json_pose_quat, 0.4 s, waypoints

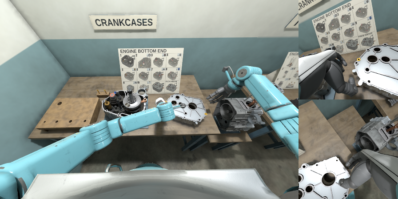R 505 -399 151, -9 72 -69, 16 -67 -72, 46, tips 15 16 125, 21 77 125, 4 78 126. L 466 -104 113, 14 -31 -94, -90 -43 1, 28, tips 16 -17 107, 16 -76 107, 7 -43 74. Base. Camera 124 -2 654, 61 -1 -79, -2 -100 0
{"right": {"position": [0.505, -0.399, 0.151], "rotation": [0.392, -0.915, -0.094, 0.011], "gripper": 0.046, "thumb": [0.015, 0.016, 0.125], "index": [0.021, 0.077, 0.125], "middle": [0.004, 0.078, 0.126]}, "left": {"position": [0.466, -0.104, 0.113], "rotation": [0.095, 0.834, -0.525, 0.145], "gripper": 0.028, "thumb": [0.016, -0.017, 0.107], "index": [0.016, -0.076, 0.107], "middle": [0.007, -0.043, 0.074]}, "base": [0.000, 0.000, 0.000]}

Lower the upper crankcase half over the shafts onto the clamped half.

{"right": {"position": [0.510, -0.407, 0.113], "rotation": [0.407, -0.912, -0.042, 0.020], "middle": [0.004, 0.077, 0.126]}}
